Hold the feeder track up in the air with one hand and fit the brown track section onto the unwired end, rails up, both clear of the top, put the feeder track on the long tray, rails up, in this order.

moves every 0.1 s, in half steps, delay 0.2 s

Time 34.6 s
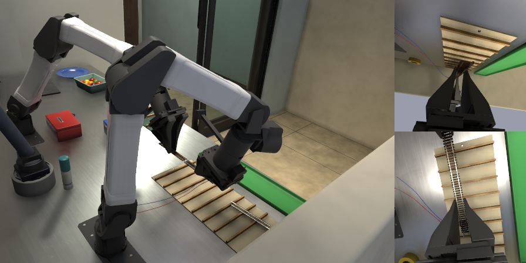C529 R508622419473594521568503573015 L492620440545573448572505569015

hold
hold
hold
hold
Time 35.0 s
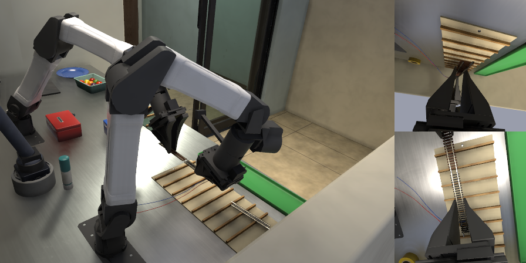C529 R508622419473594521568503573015 L492620440545573448572505569015

hold
hold
hold
hold
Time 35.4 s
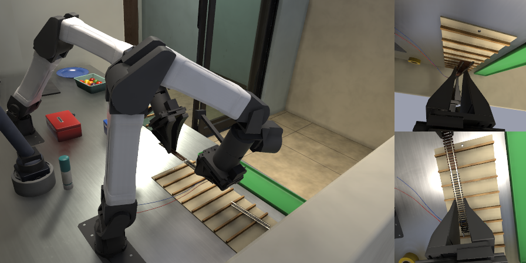C529 R508622419473594521568503573015 L492620440545573448572505569015

hold
hold
R497498504
R495500505
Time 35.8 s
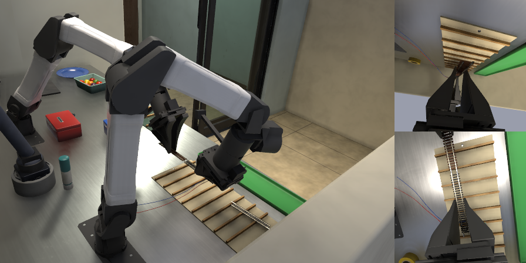C529 R508622419473594521568503573015 L492620440545573448572505569015

hold
hold
hold
hold
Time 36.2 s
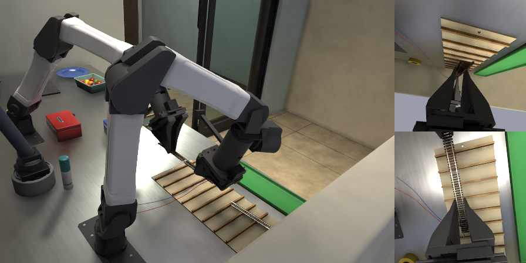C529 R507623419473594521568503573015 L492620440544573448572505569015

hold
hold
hold
hold
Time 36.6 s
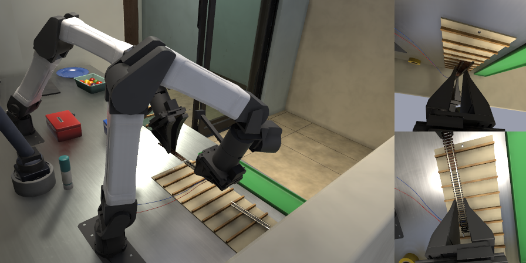C529 R507623419473594521568503573015 L492620440544573448572505569015

hold
hold
hold
hold
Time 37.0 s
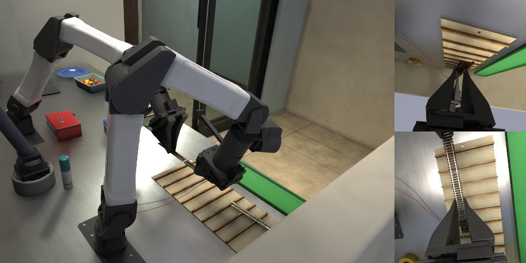C529 R507623419473594521568503573015 L492620440544573448572506569015

hold
hold
hold
hold
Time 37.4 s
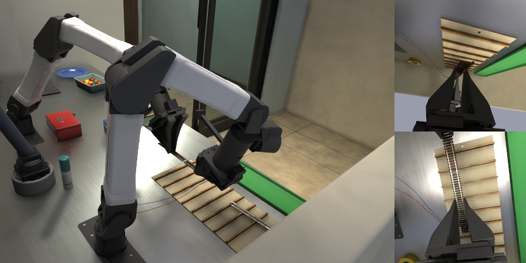C529 R507623419473594521568503573015 L492620440544573448572506569015

hold
hold
hold
hold
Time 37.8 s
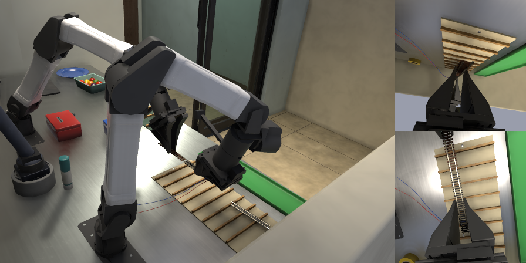C529 R507623419473594521568503573015 L492620440544573448572506569015

hold
R497498504
R497498506
hold
